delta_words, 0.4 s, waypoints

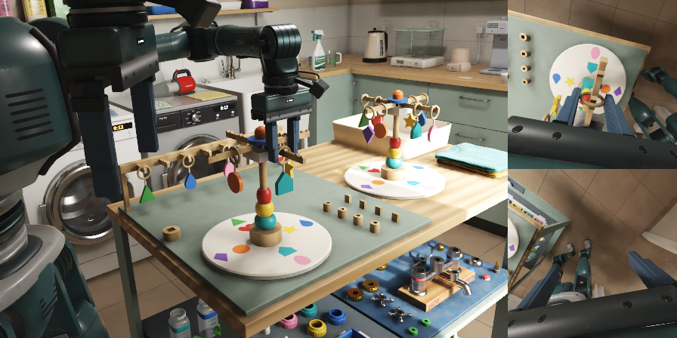R -124 135 417, 0 100 0, -6 0 -100, 110. L 44 281 860, 0 100 -1, -81 0 -59, 37. Base. Camera 1372, -2 34 94, 100 5 0

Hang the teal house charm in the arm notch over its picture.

R right 0 L right 0 open 11 B500500500
